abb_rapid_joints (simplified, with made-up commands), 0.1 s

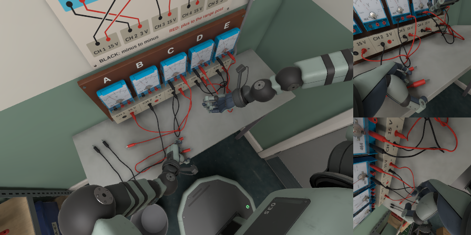R joints 122 73 32 132 13 9 80, 453 -172 174, 64 77 -5, 1 -7 -100, 11, tips 14 23 90, 14 57 91, 5 36 62, -8 34 55. L joints 97 5 19 112 -29 37 -26, 389 -37 9, -18 -55 -81, -95 30 0, 44, tips 13 -1 100, 12 -77 101, 5 -37 62, -8 -34 55. Torso joints 760. Base. Camera 290 88 762, 29 -24 -93, -66 -75 -1
T_ROB_R: MoveAbsJ [122.5,73.3,32.0,132.0,12.6,9.4,80.2], v10, fine, tool0;
T_ROB_R: g_MoveTo 11.4;
T_ROB_R: Set_thumb [13.8,22.5,90.1];
T_ROB_R: Set_index [14.3,56.7,91.4];
T_ROB_R: Set_middle [5.1,36.5,62.3];
T_ROB_R: Set_ring [-8.2,33.8,55.3];
T_ROB_L: MoveAbsJ [96.9,5.3,19.2,111.9,-28.9,36.8,-25.7], v10, fine, tool0;
T_ROB_L: g_MoveTo 43.6;
T_ROB_L: Set_thumb [12.5,-0.8,100.1];
T_ROB_L: Set_index [12.4,-77.1,100.8];
T_ROB_L: Set_middle [4.9,-36.8,62.0];
T_ROB_L: Set_ring [-8.5,-34.0,55.4];
Set_torso [760.3];
Set_base [0.0,0.0,0.0];

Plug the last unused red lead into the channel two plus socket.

T_ROB_R: MoveAbsJ [122.5,73.3,32.0,132.0,12.6,9.4,80.1], v10, fine, tool0;
T_ROB_R: Set_thumb [13.2,22.3,90.0];
T_ROB_R: Set_index [14.2,56.0,91.4];
T_ROB_R: Set_middle [5.1,36.6,62.4];
T_ROB_R: Set_ring [-8.2,33.8,55.2];
T_ROB_L: MoveAbsJ [96.6,5.4,19.2,111.7,-29.6,36.9,-26.4], v20, fine, tool0;
T_ROB_L: g_MoveTo 43.7;
T_ROB_L: Set_thumb [12.5,-1.5,99.4];
T_ROB_L: Set_index [12.5,-76.6,100.2];
T_ROB_L: Set_middle [4.8,-36.9,62.0];
T_ROB_L: Set_ring [-8.5,-33.7,55.2];
Set_base [0.0,0.1,0.0];
